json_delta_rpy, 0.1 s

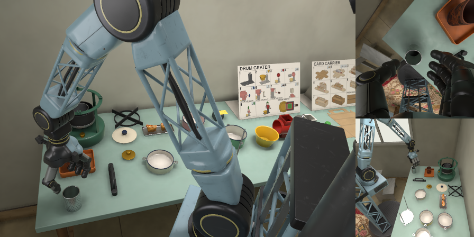R 596 -52 924, 0 0 -100, -15 -99 0, 71, tips 0 -49 176, 30 45 178, 0 46 178, -30 45 178. Base. Camera 100 451 1695, 20 -77 -60, -94 -32 10

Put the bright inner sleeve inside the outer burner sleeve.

{"arm": {"position": {"x": -0.4, "y": 0.4, "z": -3.6}, "grip": 0.46}}
